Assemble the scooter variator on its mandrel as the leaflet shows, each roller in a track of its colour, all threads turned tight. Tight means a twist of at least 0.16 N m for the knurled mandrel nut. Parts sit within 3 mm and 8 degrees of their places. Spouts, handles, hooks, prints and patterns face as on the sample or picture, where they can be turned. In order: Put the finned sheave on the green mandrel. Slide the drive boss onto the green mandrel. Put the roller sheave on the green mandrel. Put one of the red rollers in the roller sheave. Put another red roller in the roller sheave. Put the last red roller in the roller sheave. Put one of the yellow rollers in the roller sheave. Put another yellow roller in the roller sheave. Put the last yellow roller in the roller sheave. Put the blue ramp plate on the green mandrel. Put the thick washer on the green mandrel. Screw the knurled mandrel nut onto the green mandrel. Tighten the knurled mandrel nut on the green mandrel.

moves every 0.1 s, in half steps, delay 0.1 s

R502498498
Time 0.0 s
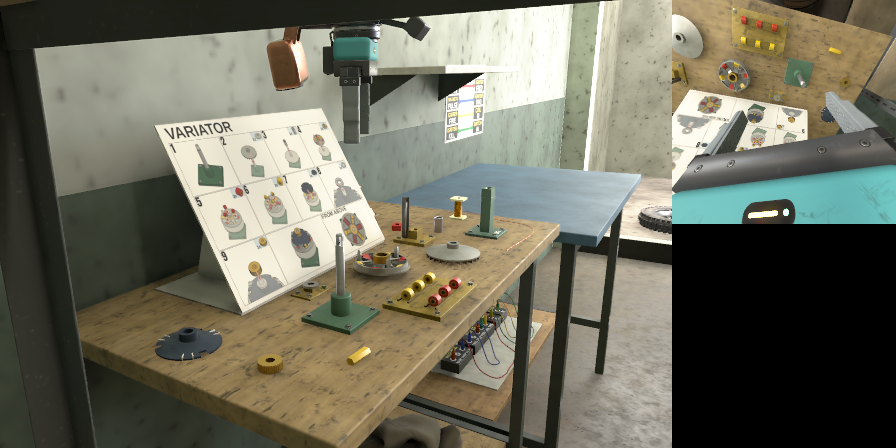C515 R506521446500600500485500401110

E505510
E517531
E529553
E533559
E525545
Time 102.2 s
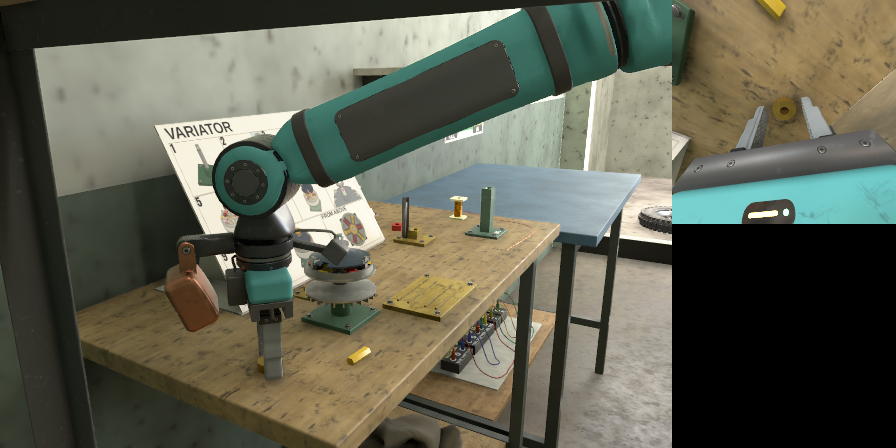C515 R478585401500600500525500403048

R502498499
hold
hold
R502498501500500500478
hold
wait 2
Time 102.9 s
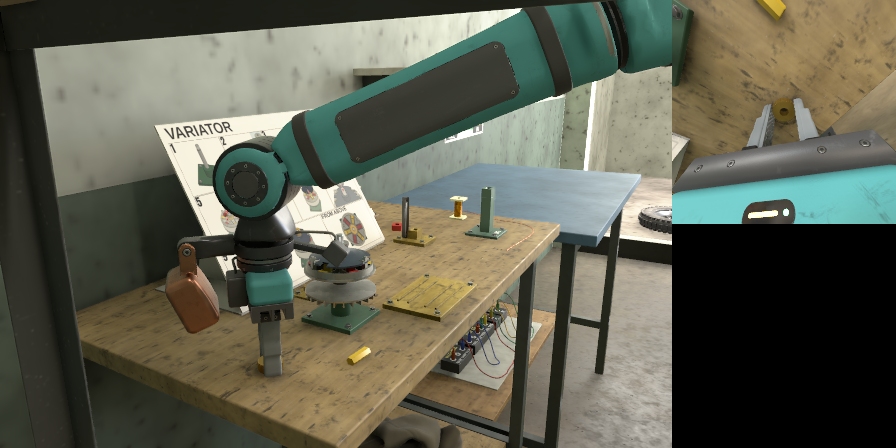C515 R478585401500600500525500403028

R501486498
R501466498
R503434503500498500500
R509406513500496500500
R520388528500488500500
R532388548500480500500
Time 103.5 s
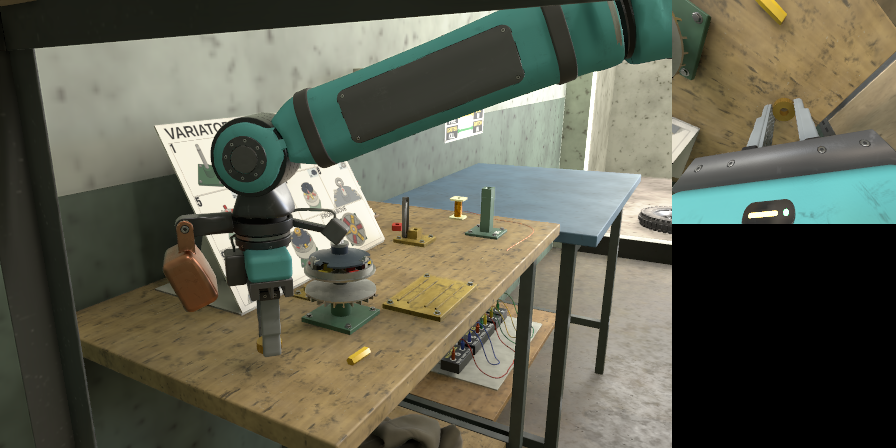C515 R478574402500600500527500404028

R544402569500472500500
R554420585500464500500
R560436595500460500500
R562446602500456500500
R561452599502458501500
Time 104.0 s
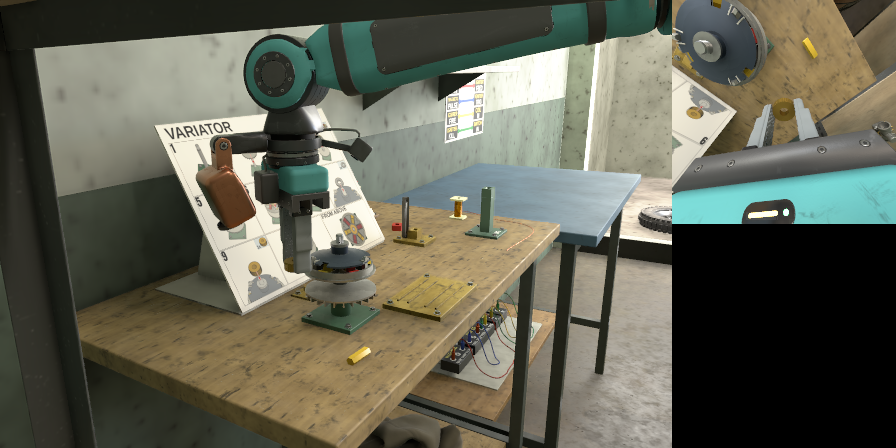C515 R490554420500600499552500414028

R555460590503462499500
R546466571503470500500
R535474553501476498500
R524482534
R513492518500492500500
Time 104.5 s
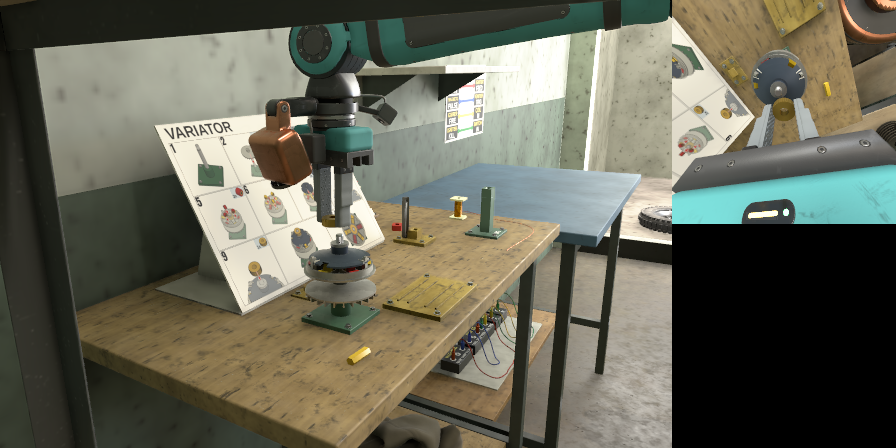C515 R498548435500600500569500427028

R506496506
hold
R501498499501500499500
hold
R501498499
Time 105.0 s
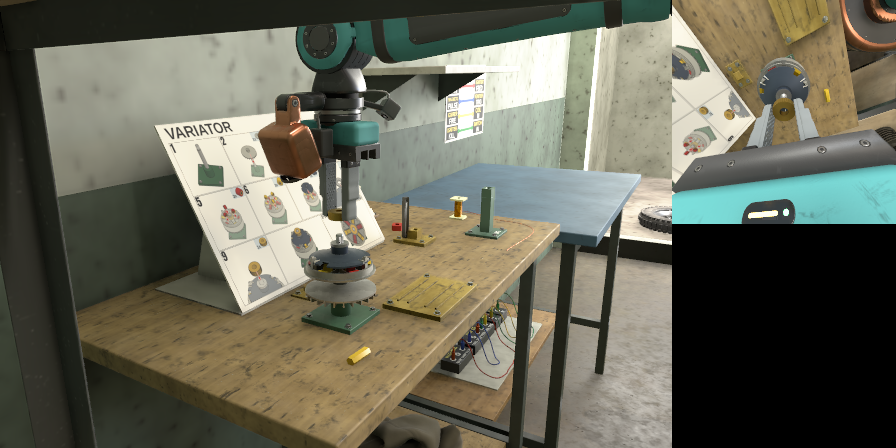C515 R499547436500600500570500429028

R501498499
R501506499
R503516500
R503522500
R503522500
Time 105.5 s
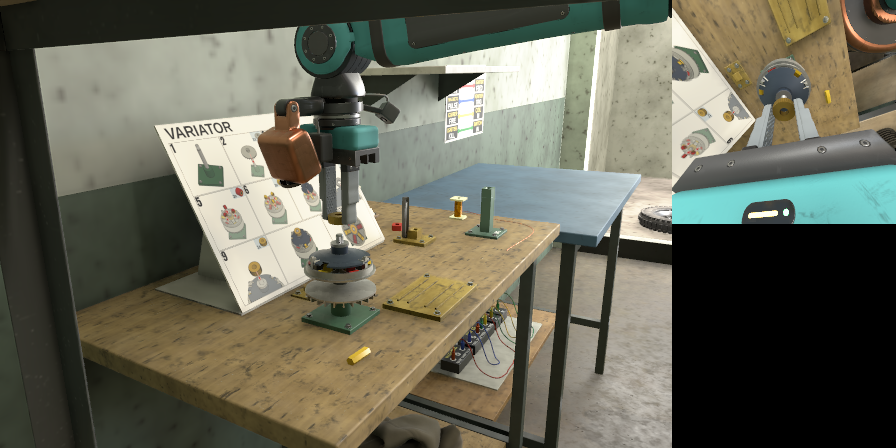C515 R499550436500600500570500429028

R501518499
R501516499
R501514499
R501512499
hold
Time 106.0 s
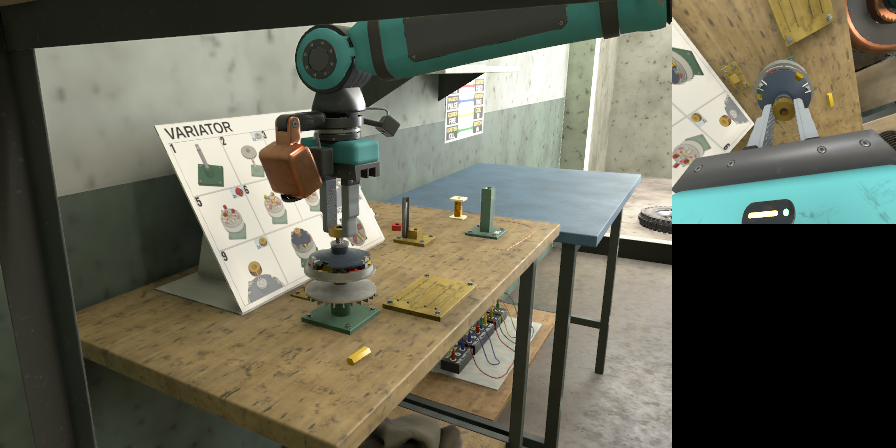C515 R499554436500600500570500429028

R501502499
hold
hold
R501500499500546500500
R501500499500592500500
R501500499500626500500
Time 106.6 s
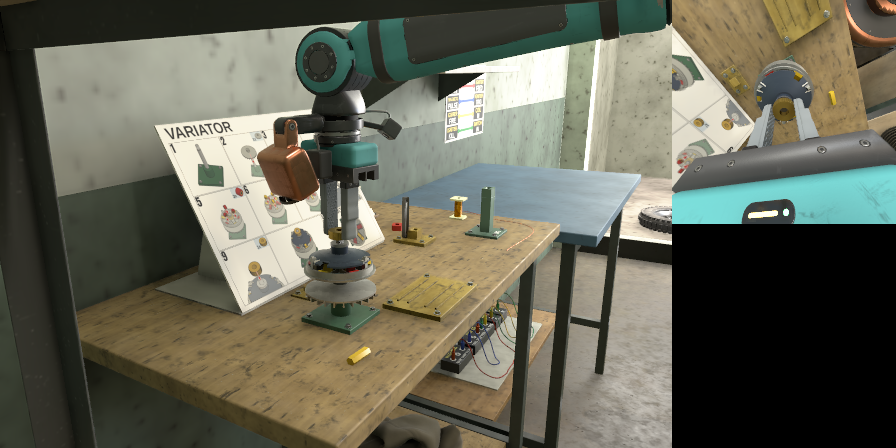C515 R499554436500600500553500415028

R501500498500636500500
R503500499500638500500
R502500500500638500500
R502500500500638500500
R502500500500640500500
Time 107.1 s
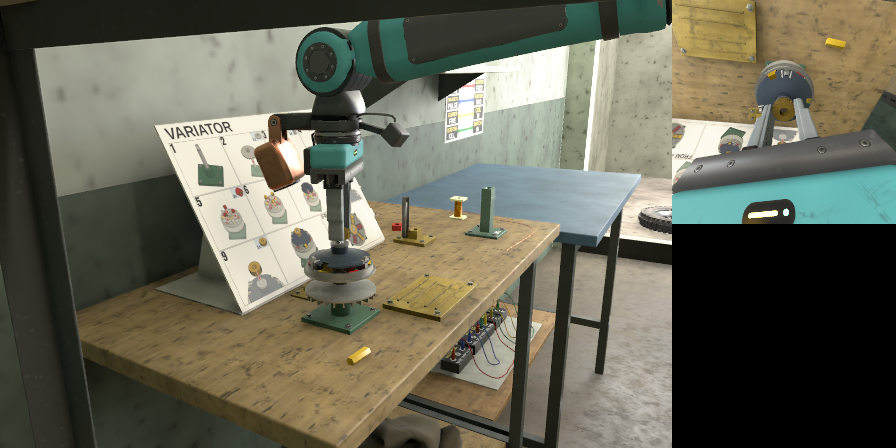C515 R499554436500600500448500415028

R502500499500640500500
R503500500500640500500
R502500501500638500500
R502500501500638500500
R502500501500638500500
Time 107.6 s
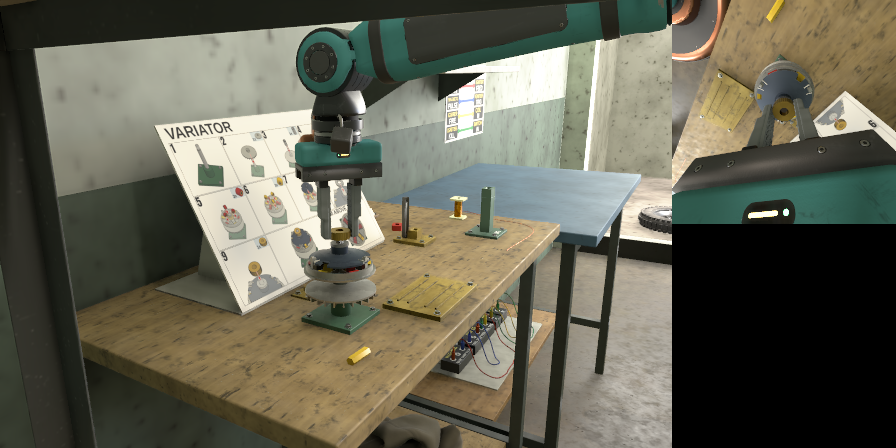C515 R499554436500600500400500491028

R502500500500640500500
R502500500500640500500
R503500501500640500500
R503500501500638500500
R503500500500638500500
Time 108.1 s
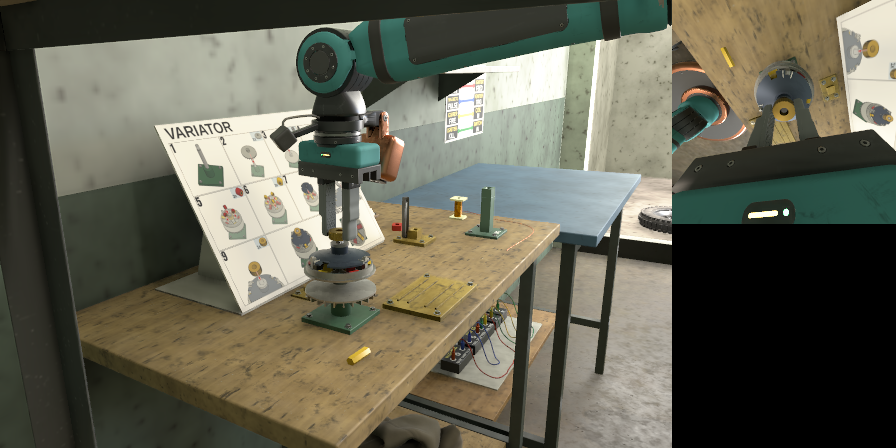C515 R499554436499600500441500581028

R504500501500638500500
R504500500500634500500
R504500501500600500500
R504500500500560500505
R504500499500526498500
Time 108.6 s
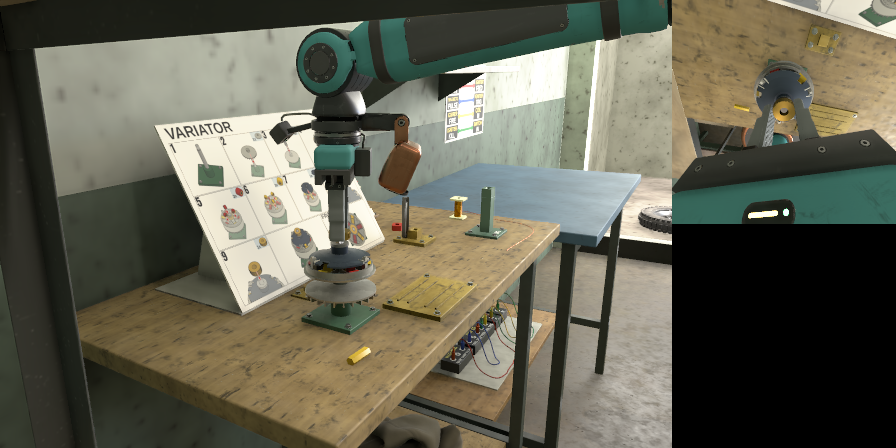C515 R499555436499600500520500598033

hold
R502498500500504500500
R502498500500494500500
R501498498500454500500
R501498498500410500500
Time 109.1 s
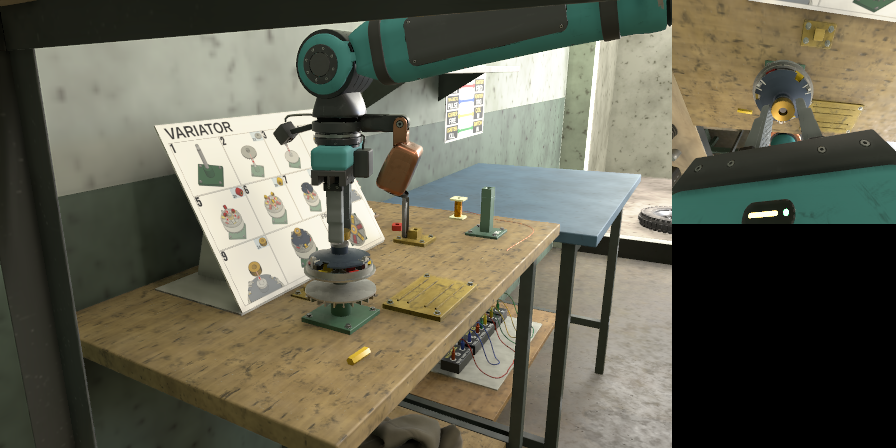C515 R499555437500600500517500599033

R502496498500378500500
R502496500500366500500
R502496500500362500500
R501498498500360500500
R501498498500360500500
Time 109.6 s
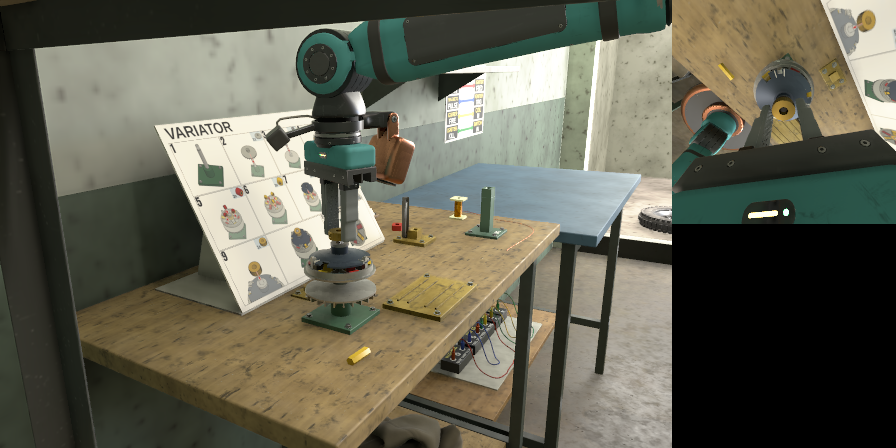C515 R499555436500600500422500562033

R501498499501360501500
R502498499501360502500
R502496499501362502500
R502496498500362500500
R502496498500362500500
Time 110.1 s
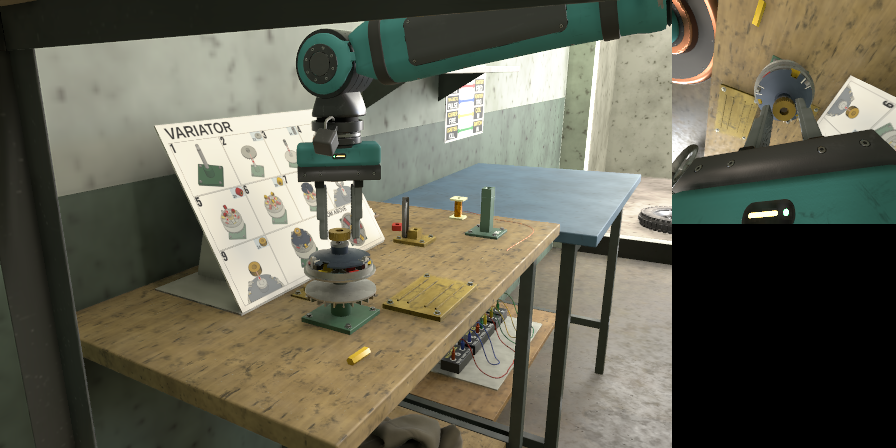C515 R499555436500600500404500474033

R502498499500360500500
R503498499500360500500
R501498498500360500500
R502498499500362500500
R502498499500362500500
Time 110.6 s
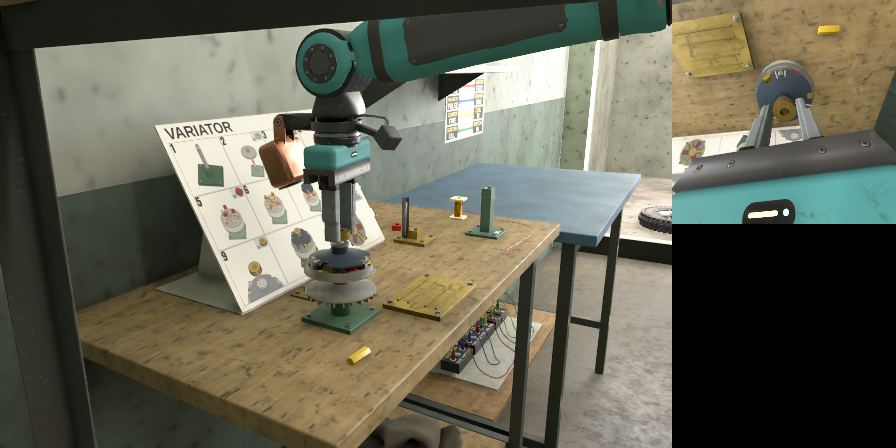C515 R499555436500600500474500403033

R502498499500362500500
R502496500500360500500
R502496498500360500500
R503496499500360500500
R501498498498362499500
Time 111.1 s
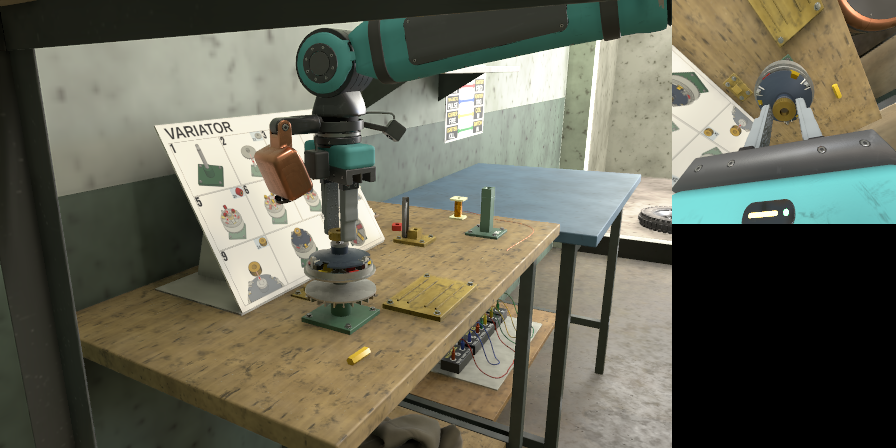C515 R499554436500600501577501437033

R501498499499362499500
R502498499500362500500
R502498499500360500500
R502496500500360500500
R500498498500360500500
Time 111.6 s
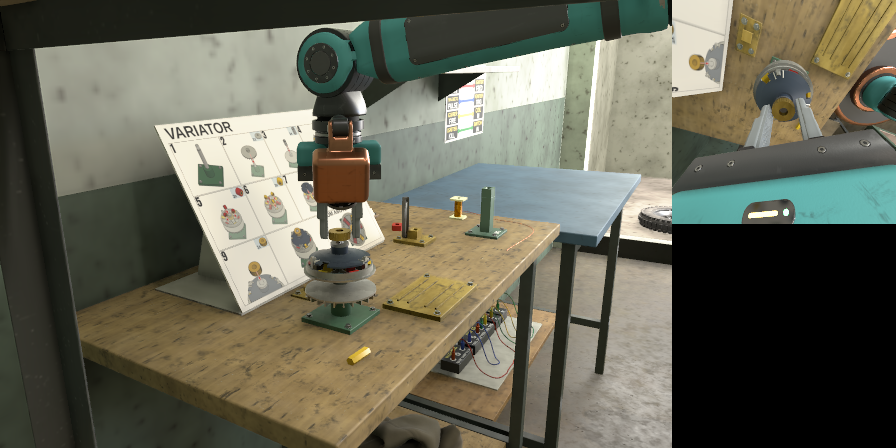C515 R499554437500600500594500535033

R500498498500368500493
R501498498500406500500
hold
R503498500500484500500
R503498500500496500496
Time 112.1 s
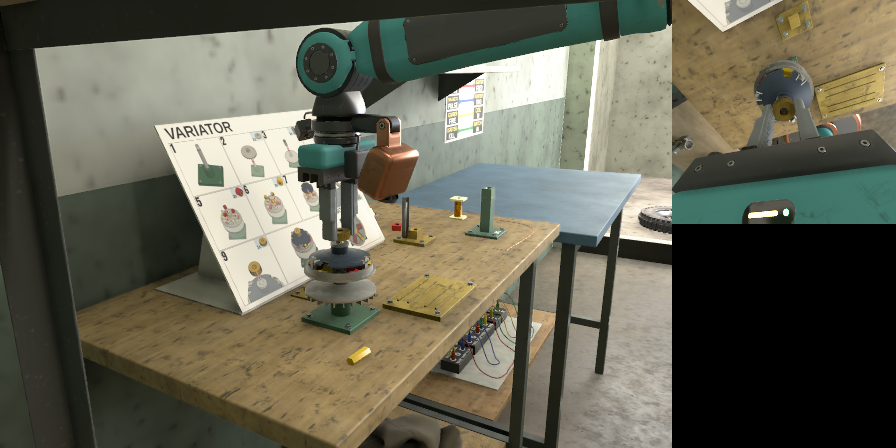C515 R499554436500600500564500576029

hold
hold
hold
R503498500500546500500
R503498500500592500500
R503498500500628500500
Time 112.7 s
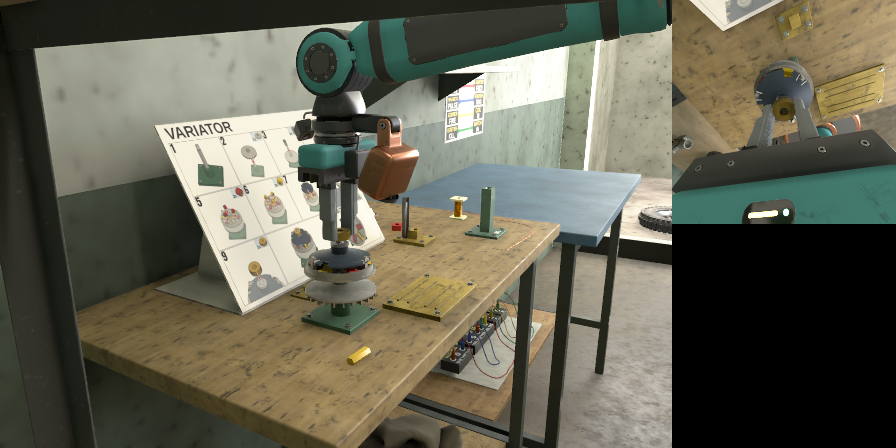C515 R499554436500600500573500568029

R503498500500638500500
R503498499500640500500
R502498499500640500500
R502498498500640500500
R502498500500638500500
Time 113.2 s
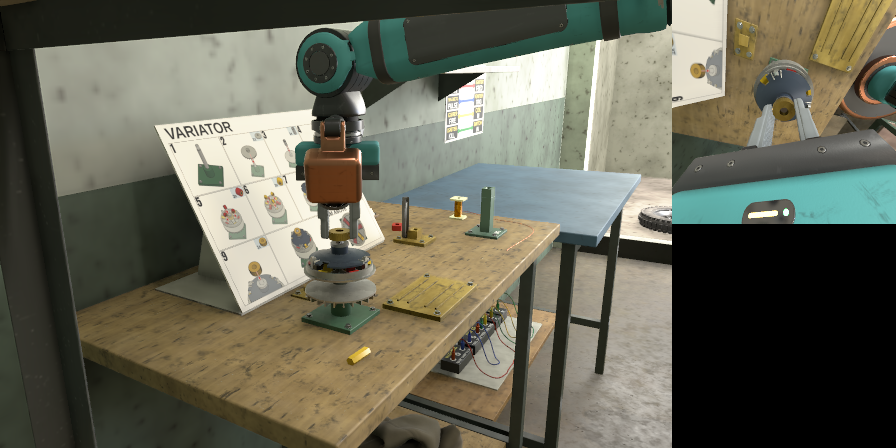C515 R499555436500600500593500464029

R502498499500638500500
R502498499500638500500
R503498500500638500500
R503498499500638500500
R503498499500638500500
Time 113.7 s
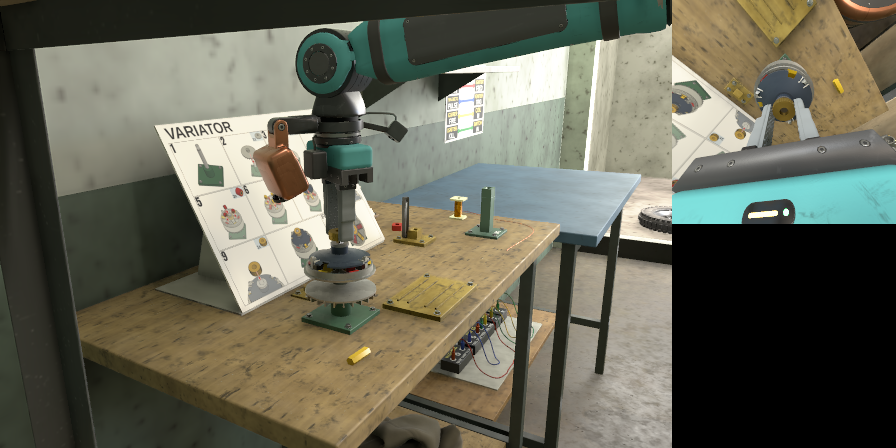C515 R499555436500600500527500404029

R502498500500638500500
R502498500500638500500
R502498500500638500500
R502498499500638500500
R503498500500638500500
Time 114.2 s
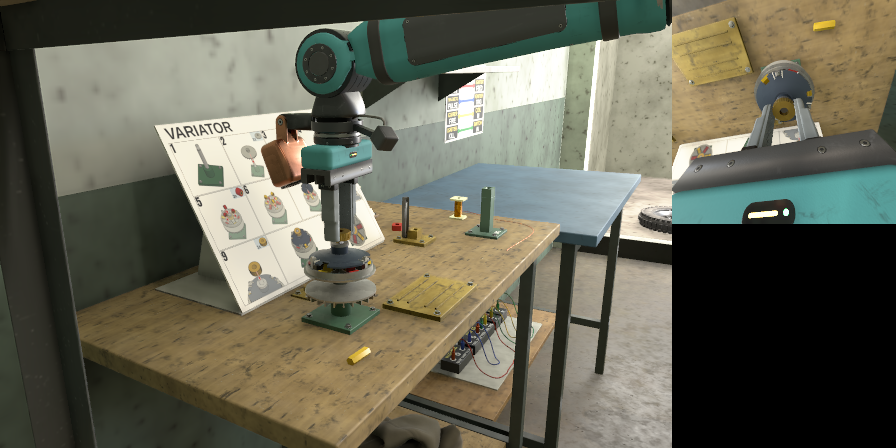C515 R499555436500600500424500435029

R503498500500638500500
R502498501500638500500
R502498501500638500500
R502498500500638500500
R502498500502638500500
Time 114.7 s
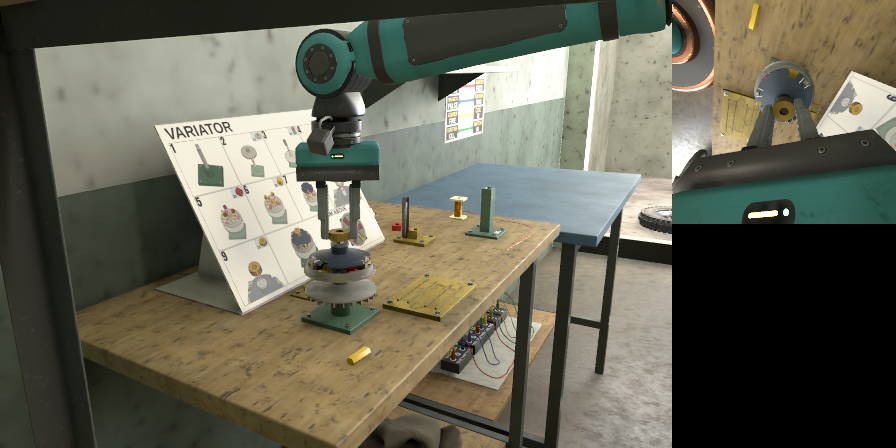C515 R499555436500600500402500522029

R503498501502638499500
R503498501500638500500
R503498500500640500500
R503498500500640500500
R503498499500632500500
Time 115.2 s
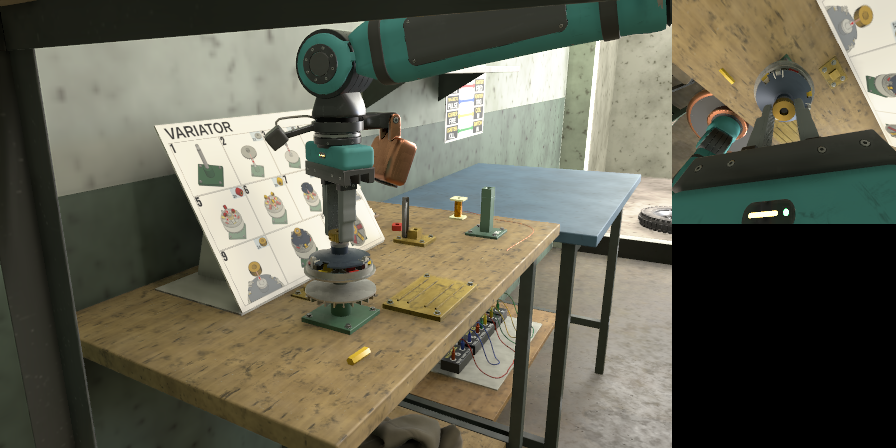C515 R499555436500600500469500595029

R502498500500598500500
R504498500500558500510
R504498499500526500505
hold
hold
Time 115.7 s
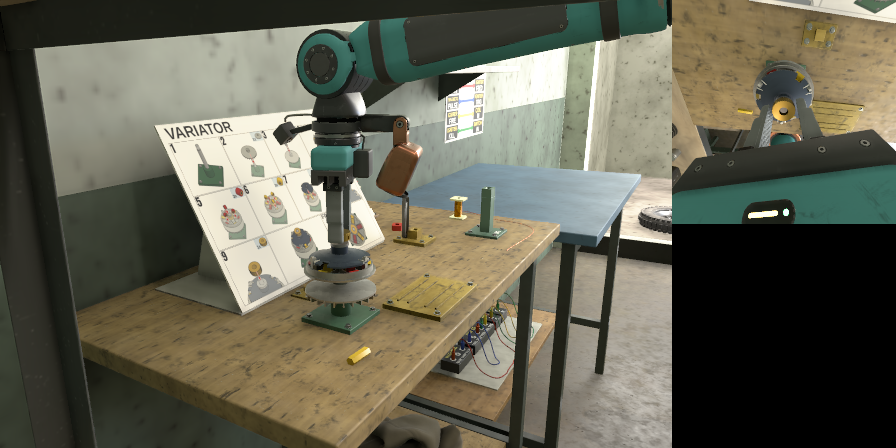C515 R499555436500600500525500597034

R502496500500492500500
R502496499500454500500
R501498498500410500500
R500498498500376500500
R500498498500364500500
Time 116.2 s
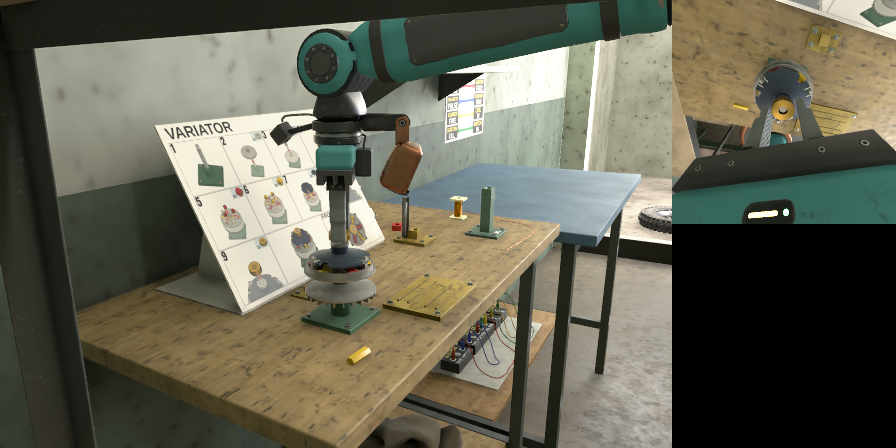C515 R499555436500600500483500599034

R502498500502362500500
R503498499502362501500
R503498499502360501500
R501498499500360500500
R502498499500360500500
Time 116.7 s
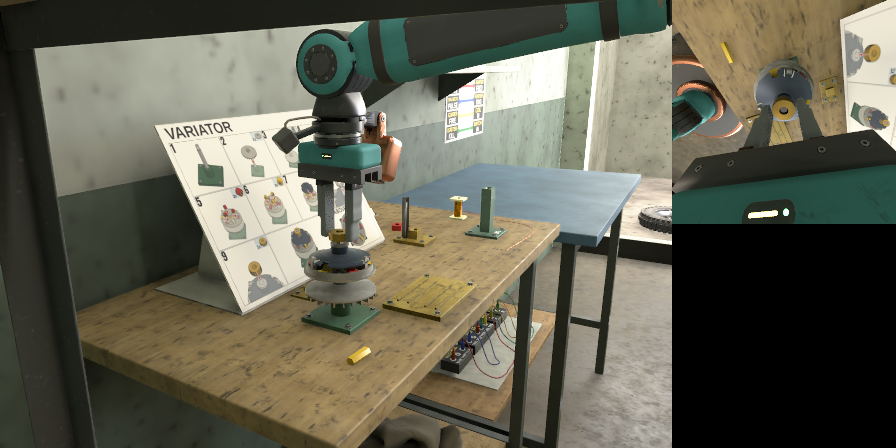C515 R499555437500600500406500535034

R501496497500362500500
R502496498500362500500
R502498498500362500500
R502498499499360502500
R503498499499360502500
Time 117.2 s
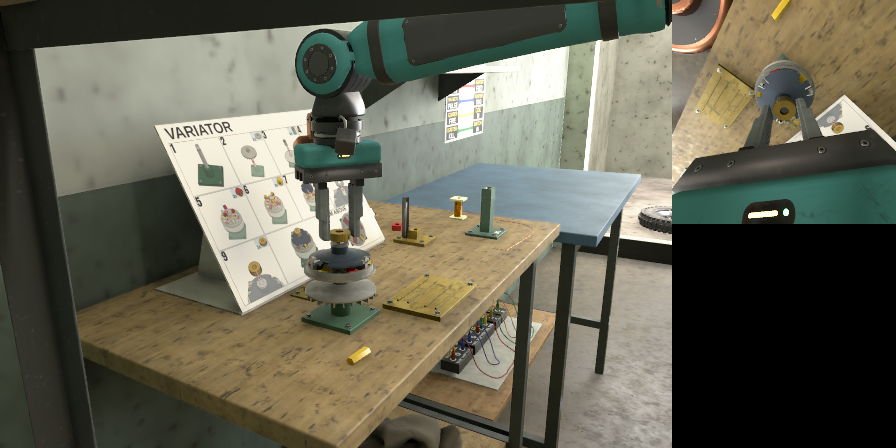C515 R499555436500600500416500446034

R501496498500360500500
R502498499500362500500
R502498499500362500500
R502498499501362502500
R502498500500360502500
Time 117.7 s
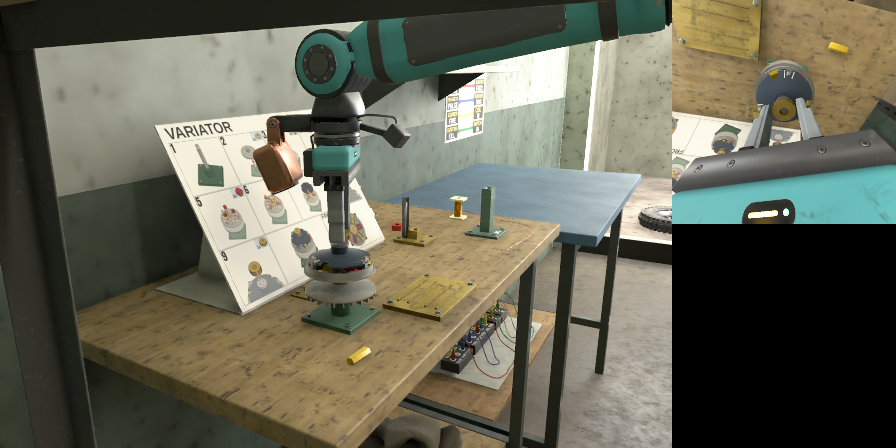C515 R499555436500600500514500401034

R502498498500360500500
R503498499500360500500
R501498498500362500500
R501496499500362500500
R502498499500362500500
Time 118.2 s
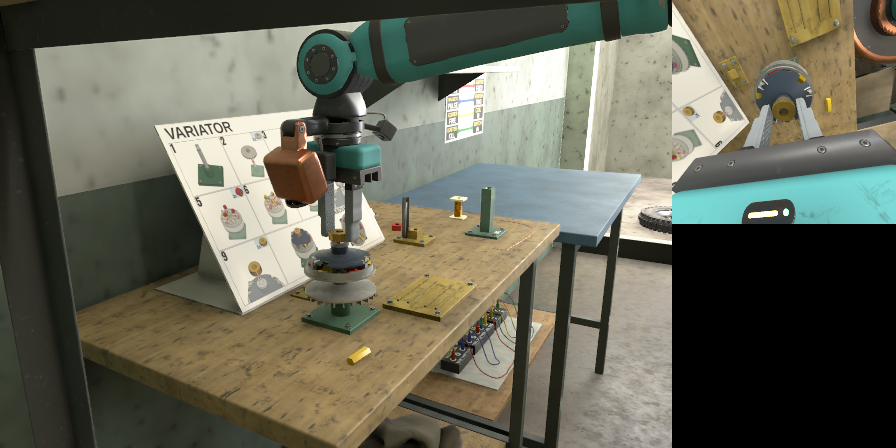C515 R499555436499600500593501463034

R502498499500360500500
R502498500500360500500
R502498500500360498500
R500498498500368498492
R501498498500406500500
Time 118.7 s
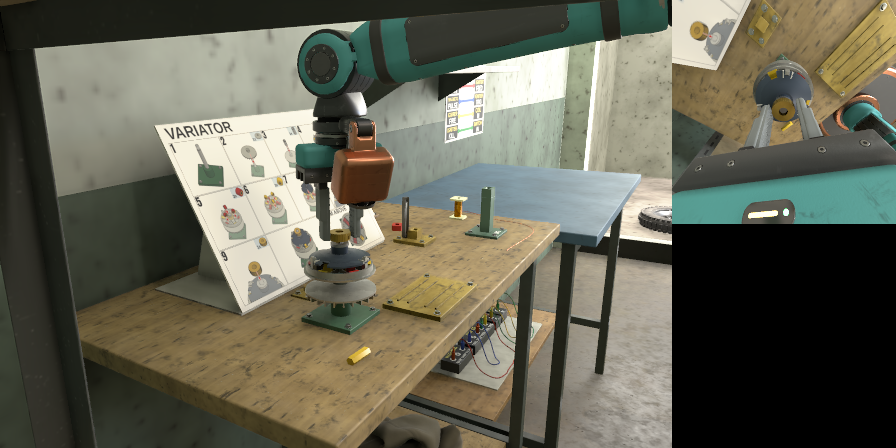C515 R499555437500600500585500553032

hold
R503498500500484500500
hold
hold
hold
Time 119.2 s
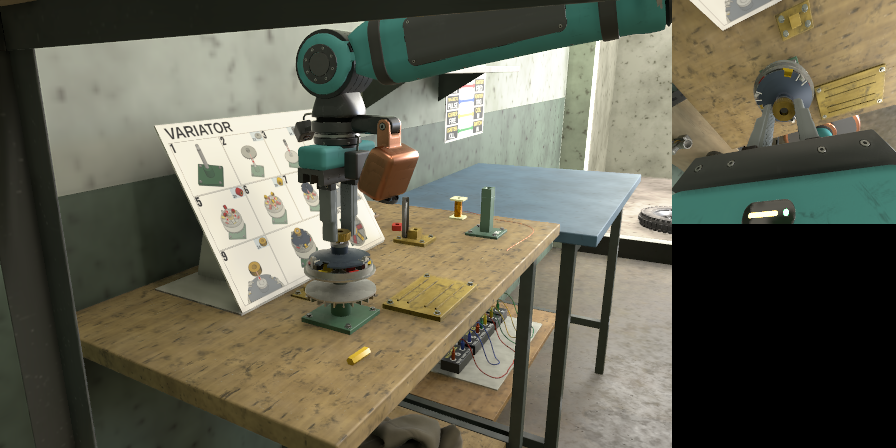C515 R499555436500600500564500576028

R503498500500546500500
R503498500500592500500
R503498500500626500500
R503498500500638500500
R503498499500640500500
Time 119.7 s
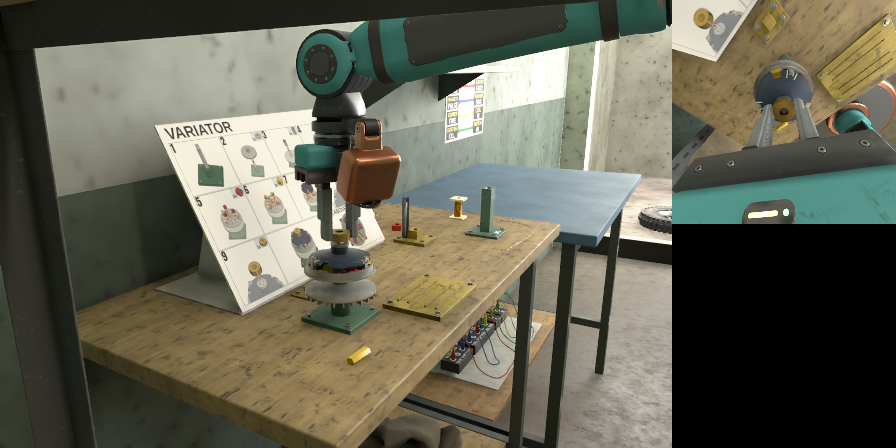C515 R499555436500600500599500515028

R502498499500642500500
R502498500500642500500
R502498500500640500500
R502498499500638500500
R502498499500638500500
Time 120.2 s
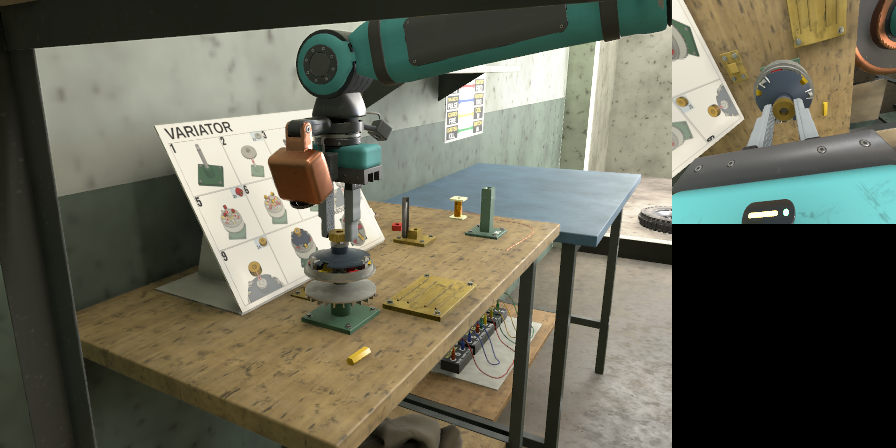C515 R499555436500600500571500429028

R503498500500638500500
R503498499500638500500
R503498499500638500500
R502498500500638500500
R502498500500638500500
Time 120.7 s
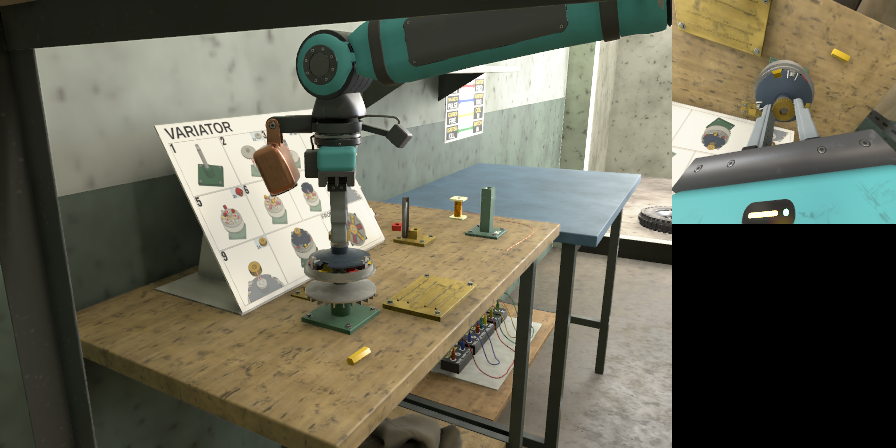C515 R499555436500600500466500406028

R502498500500638500500
R502498499500638500500
R503498500500638500500
R503498500500638500500
R502498501500638500500
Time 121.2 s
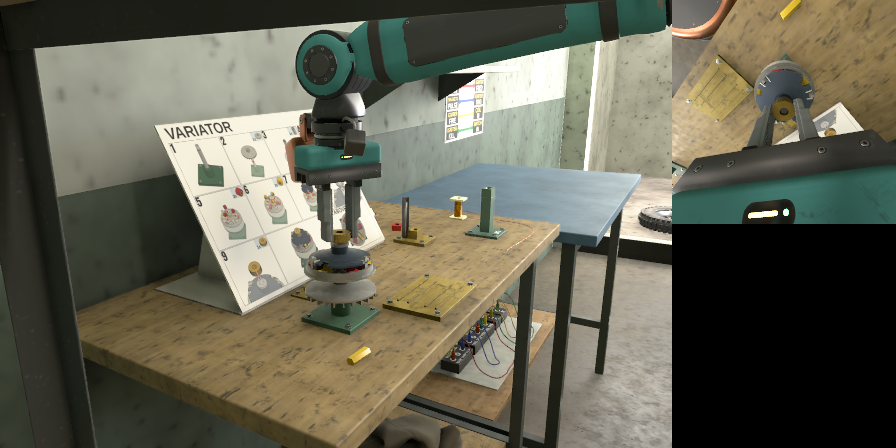C515 R499555436500600500404500471028

R502498501500638500500
R502498500500638500500
R502498500500638500500
R503498501500638500500
R503498501500638500500
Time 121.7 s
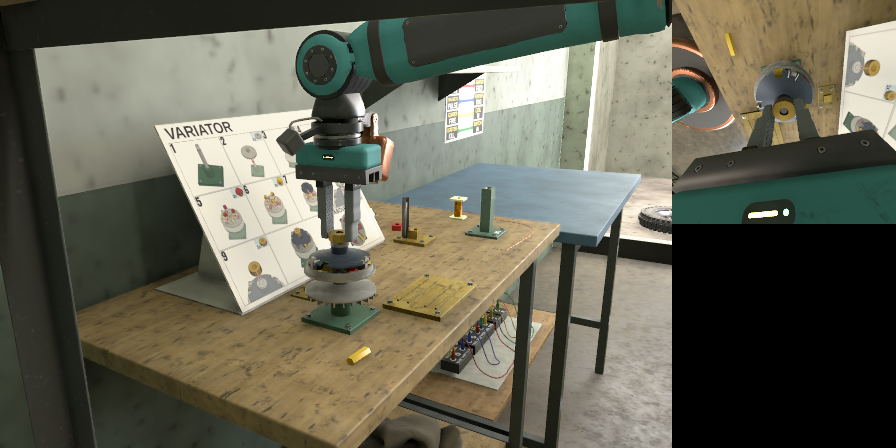C515 R499555436500600500426500568028

R503498500500638500500
R503498500500638500500
R503498499500632500500
R502498500500598500500
R504498500500558500506
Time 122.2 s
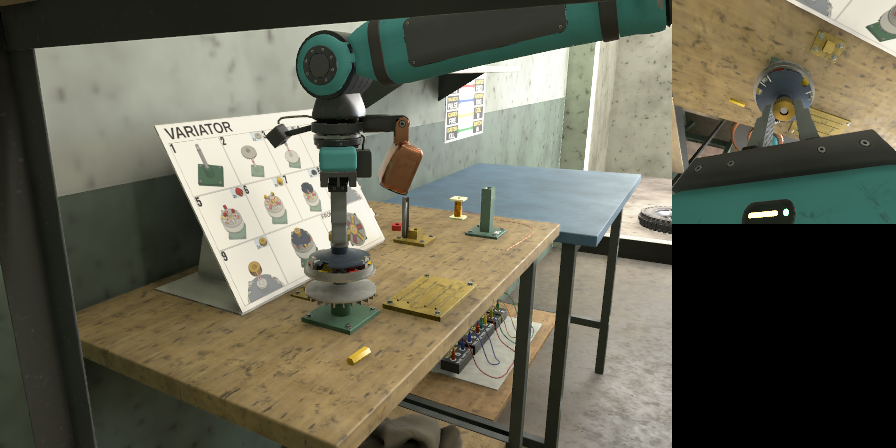C515 R499555436500600500514500599028

R504498499500526500500
hold
hold
R500496500500492500500
R500496500500452500500
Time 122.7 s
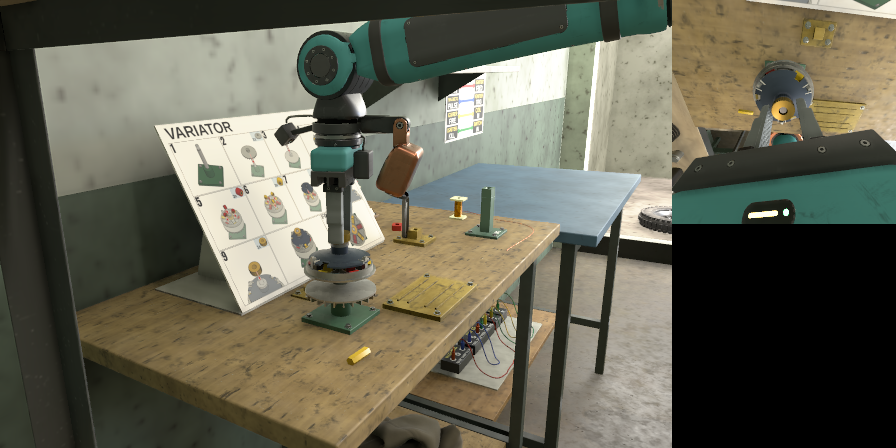C515 R499555436500600500524500597034

R502498500500410500500
R502498498500378500500
R502498498500364500500
R502498498502360500500
R503498499502360501500
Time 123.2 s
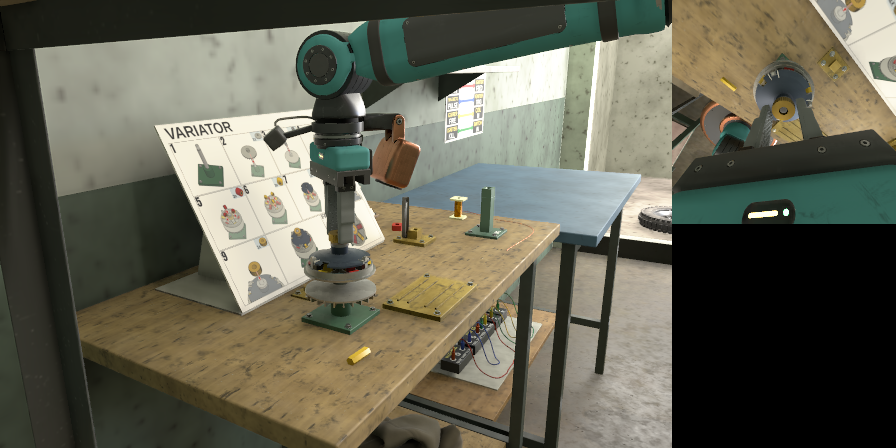C515 R499555437500600500445500583034

R501498498502362501500
R501498499500362500500
R502498499500360500500
R502496499500360500500
R502496498500360500500
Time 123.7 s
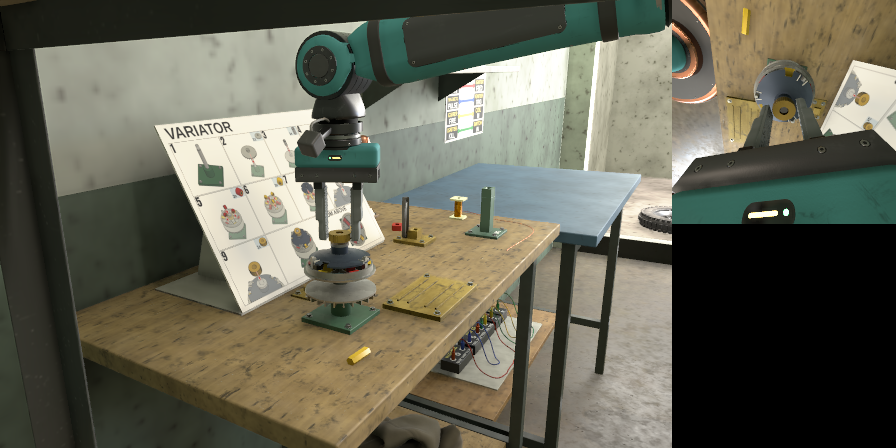C515 R499555437500600500400500494034

R502498498500362502500
R502498499499362502500
R503498499500362500500
R501498498500360500500
R502498499500360500500
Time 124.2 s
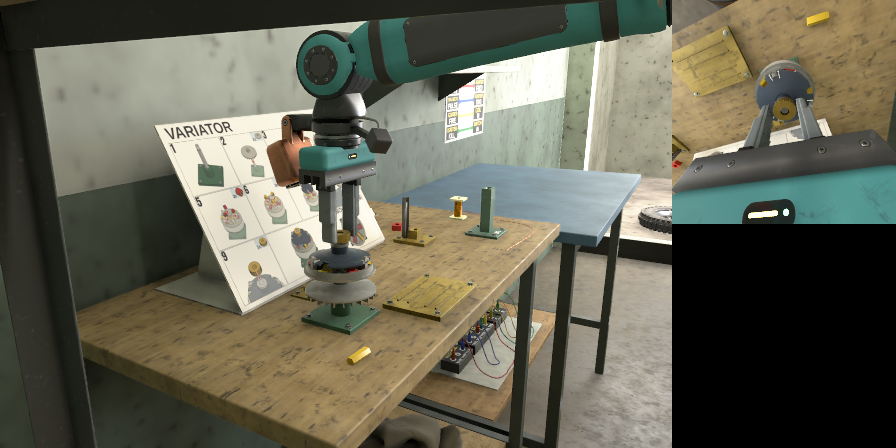C515 R499555436500600500464500407034

R502498499500360500500
R502496499500360500500
R502498498500360500500
R502498498500362500500
R503498499500362500500
